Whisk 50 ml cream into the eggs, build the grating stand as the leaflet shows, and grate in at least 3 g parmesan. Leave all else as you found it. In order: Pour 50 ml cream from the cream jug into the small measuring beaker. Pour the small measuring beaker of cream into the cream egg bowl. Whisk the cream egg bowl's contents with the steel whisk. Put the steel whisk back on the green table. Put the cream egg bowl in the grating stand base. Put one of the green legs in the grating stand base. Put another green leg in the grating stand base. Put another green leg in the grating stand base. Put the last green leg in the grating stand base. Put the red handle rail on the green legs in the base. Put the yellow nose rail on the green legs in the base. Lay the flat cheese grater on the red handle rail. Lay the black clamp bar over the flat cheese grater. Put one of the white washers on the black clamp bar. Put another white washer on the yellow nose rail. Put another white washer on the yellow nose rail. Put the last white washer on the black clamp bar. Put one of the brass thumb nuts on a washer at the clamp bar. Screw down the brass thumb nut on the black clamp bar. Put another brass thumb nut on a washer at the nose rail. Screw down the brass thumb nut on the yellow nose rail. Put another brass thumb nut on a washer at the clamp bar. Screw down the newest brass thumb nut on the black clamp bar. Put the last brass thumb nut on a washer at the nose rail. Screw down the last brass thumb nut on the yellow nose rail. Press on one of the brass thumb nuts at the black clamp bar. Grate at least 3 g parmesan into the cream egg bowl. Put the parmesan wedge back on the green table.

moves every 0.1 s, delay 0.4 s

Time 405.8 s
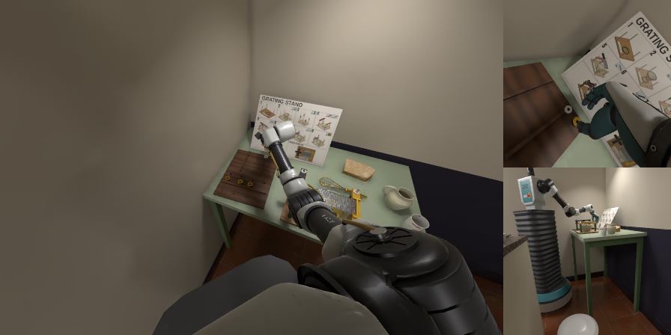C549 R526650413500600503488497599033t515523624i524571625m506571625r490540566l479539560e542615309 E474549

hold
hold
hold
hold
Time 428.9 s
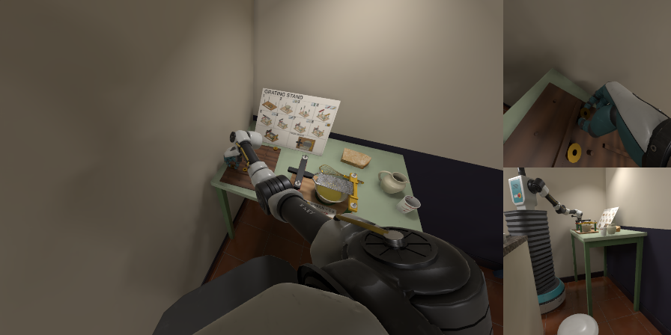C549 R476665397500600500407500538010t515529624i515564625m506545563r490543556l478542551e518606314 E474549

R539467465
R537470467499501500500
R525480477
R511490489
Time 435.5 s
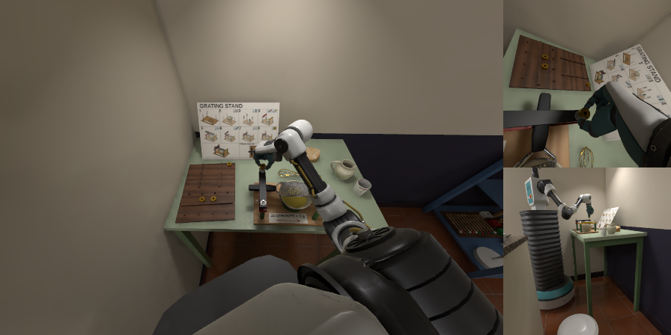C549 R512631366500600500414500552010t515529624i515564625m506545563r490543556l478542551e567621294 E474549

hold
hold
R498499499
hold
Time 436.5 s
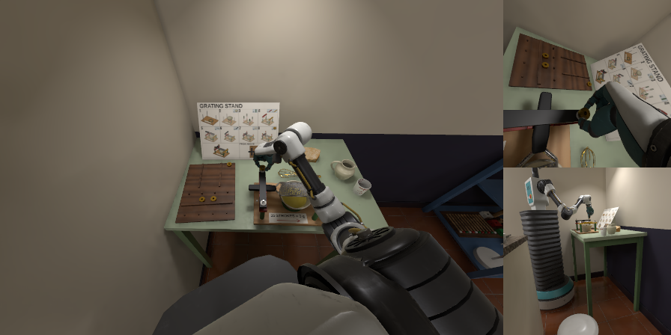C549 R512632366500600500414500552010t515530624i515564625m506545563r490543556l478542551e566621293 E474549

Rt500499500i500501500
Rt500498500i500503500
R499498499t500496500i500505500
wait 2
Rt500498500m500499505r500499502l500500502
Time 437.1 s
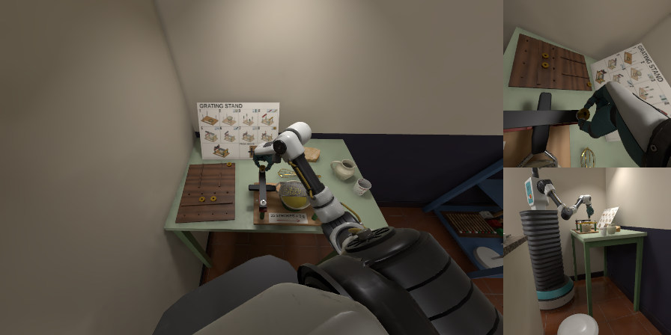C549 R512632366500600500414500552013t515527624i515565625m506545563r490543556l478542551e566621293 E474549

Ri500502500m500499506r500498506l501498505
Rm500500506r500499504l501497505
Rm500500506r500497504l501498505
Rm500500505r500498504l500500503
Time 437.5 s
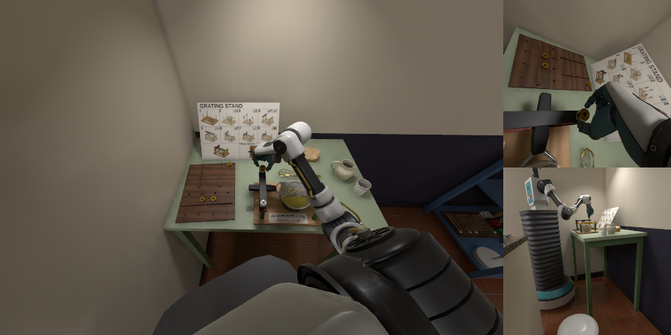C549 R512632366500600500414500552018t515524624i515569625m506545563r490543556l478542551e566621293 E474549

Rm500500504l500500502
Rl500500502
R500498498r500501502
R503498496
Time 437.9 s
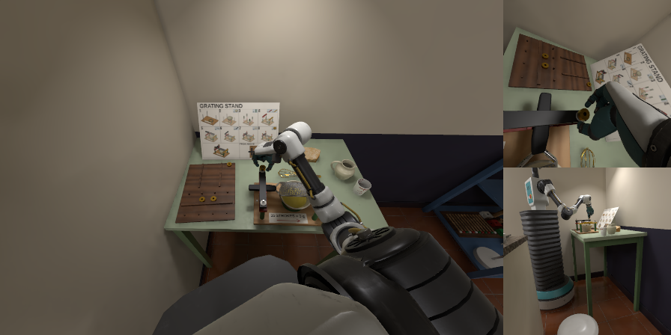C549 R512632366500600500414500552020t515523624i515571625m506544571r490540562l479539557e566621293 E474549

R508497497
R515498502
R520498504
R523499498i499497500
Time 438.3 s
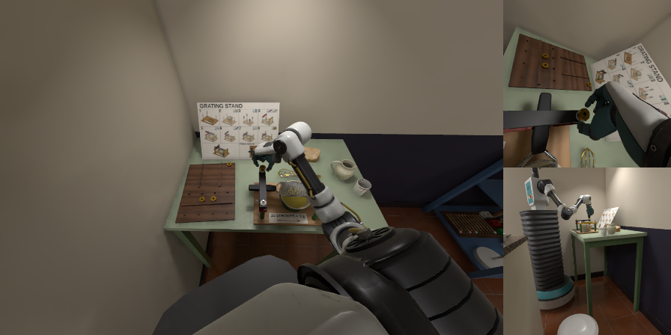C549 R512632366500600500414500552020t515523624i515571625m507544574r490540565l478539559e567621293 E474549

R518499487i500496500
R508499477
R494498476i501495500
R481499480
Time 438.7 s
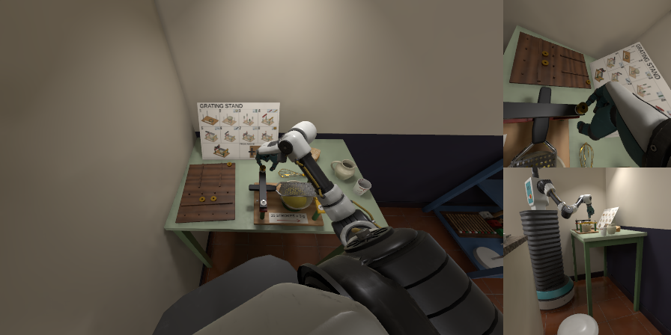C549 R517632367500600500414500552021t515523624i515574625m506544574r490540566l478539560e575617293 E474549

R475499492
R476499507i500503501
R484499518
R497500523i500504501
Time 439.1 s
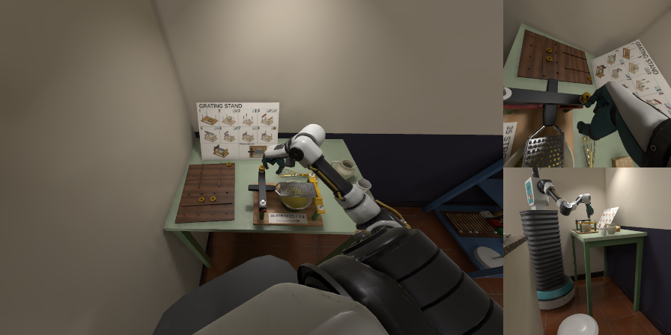C549 R521632361500600500415500552019t515523624i515569625m507544574r490540566l478539560e586611289 E474549

R510500522i499507501
R521499514
R524499500
R518498486i499498499
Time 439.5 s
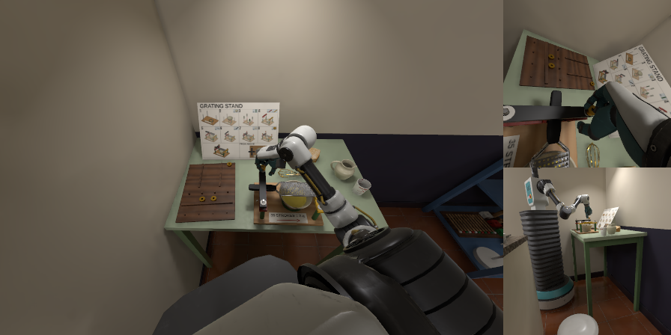C549 R514632362499600500414500551018t515523624i516567625m507544574r490540566l478539560e572620292 E474549

R507498477i499496499
R493498476i500496499
R482498480i501496499
R474499492
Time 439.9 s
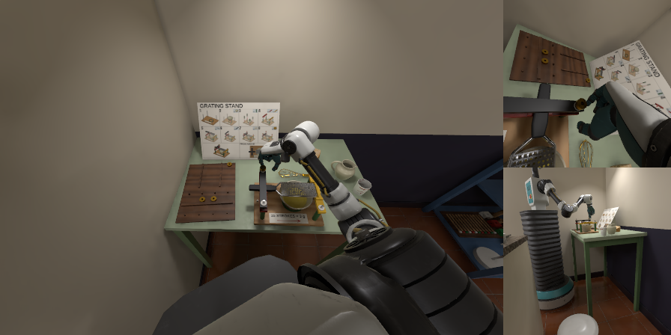C549 R520632366500600500414500552022t515523624i515575626m507544574r490540566l478539560e583613291 E474549

R475499506i500503501
R483500519i500504501
R496499524i499506502
R510499522i499506501
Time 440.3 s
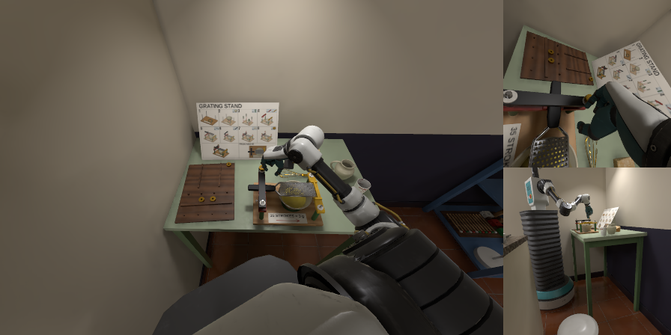C549 R519632359500600500415500552018t515522624i515568624m507544574r490540566l478539560e584613289 E474549

R520499514i499503500
R524499500
R518499486i499498500
R506498477i500497500
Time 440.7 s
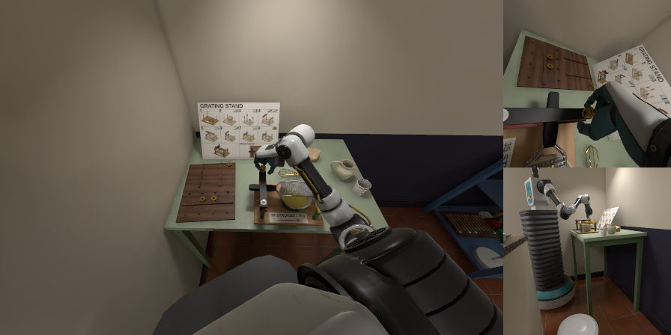C549 R514632363500600500414500551020t515523624i516571625m507544574r490540566l478539560e572620292 E474549

R493498476i500496500
R480498481i501495500
R474498492i501500500
R475499507i500503500
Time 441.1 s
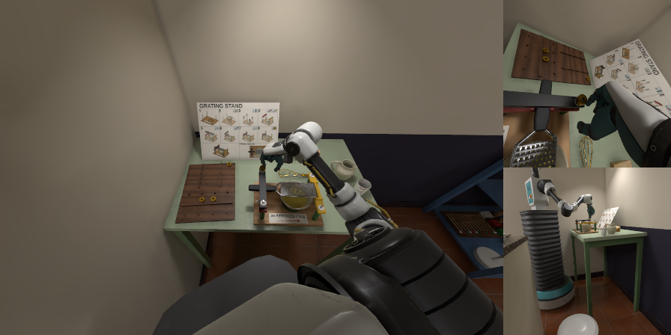C549 R521632364500600500414500552022t515523624i514575626m507544574r490540566l478539560e585611290 E474549

R484500518i500506500
R497500524
R510499522i499507501
R521499513
